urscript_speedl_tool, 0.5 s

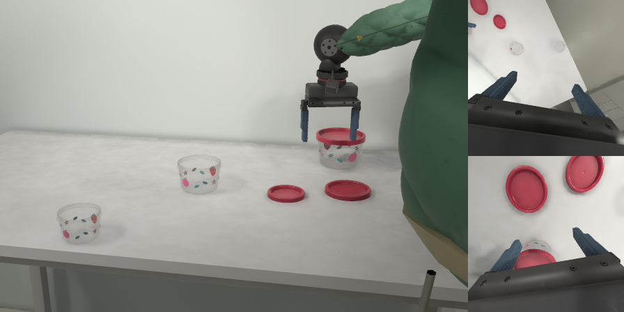R 220 379 1276, 0 100 0, -100 0 -7, 102. L -237 -51 1061, 0 100 -1, -83 0 -56, 110. Camera 1234, 0 32 95, 100 0 0

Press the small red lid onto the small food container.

speedl(in_tool([0.144, 0.163, 0.033, 0.00, 0.00, 0.00]), a=5) # right
rq_move(17) # right
speedl(in_tool([0.002, 0.003, -0.003, 0.00, 0.00, 0.00]), a=5) # left
rq_move(0) # left
